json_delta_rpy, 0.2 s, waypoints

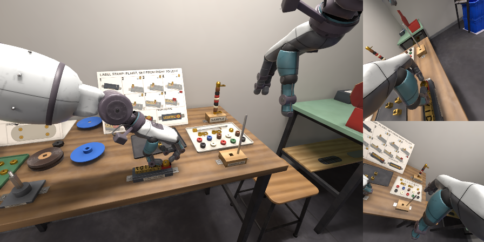R 658 -218 283, 0 0 -100, 100 0 0, 119, tips 21 -14 152, 30 130 154, 6 130 155. L 675 65 43, 2 -4 -100, -40 92 -5, 10, tips 24 -35 134, 26 -75 136, 8 -54 93. Camera 266 2 424, 88 2 -48, 3 -100 0

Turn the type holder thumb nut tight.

{"right": {"position": {"x": 0.3, "y": 0.4, "z": -0.2}}, "left": {"position": {"x": -0.2, "y": -0.1, "z": -1.0}, "rotation": {"roll": 0.0, "pitch": 0.0, "yaw": -12.5}, "grip": 0.05, "thumb": {"thumb_x": 0.0, "thumb_y": -3.6, "thumb_z": -1.0}, "index": {"index_x": 0.2, "index_y": 1.2, "index_z": -1.3}, "middle": {"middle_x": 0.0, "middle_y": 0.0, "middle_z": -3.0}}}
